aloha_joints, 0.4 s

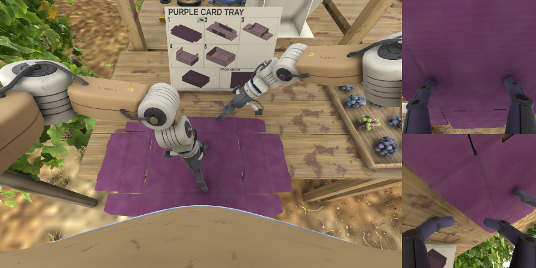R joints 84 13 -125 56 -23 36 8, 480 -74 34, -5 59 -81, -81 44 38, 48, tips 0 -32 130, 0 32 131. L joints 73 5 -101 99 -61 -19 -3, 282 -13 17, 0 -31 -95, 100 -1 0, 126, tips 0 75 146, 0 -74 147. Torso joints 546. Base. Head 0 60. Camera 86 -1 579, 49 0 -87, 0 -100 0
[1.278, 0.083, -1.766, 1.722, -1.067, -0.338, -0.052, 1.00, 0.000, 0.075, 0.146, 0.000, -0.074, 0.147, 1.463, 0.219, -2.190, 0.982, -0.403, 0.633, 0.148, 0.38, 0.000, -0.032, 0.130, 0.000, 0.032, 0.131, 0.546, 0.000, 0.000, 0.000, -0.001, 1.049]

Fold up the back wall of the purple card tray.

[1.279, 0.072, -1.787, 1.796, -1.075, -0.459, 0.002, 1.00, 0.000, 0.075, 0.146, 0.000, -0.074, 0.147, 1.464, 0.219, -2.189, 0.987, -0.404, 0.630, 0.149, 0.38, 0.000, -0.032, 0.130, 0.000, 0.032, 0.131, 0.546, 0.000, 0.000, 0.000, -0.001, 1.049]
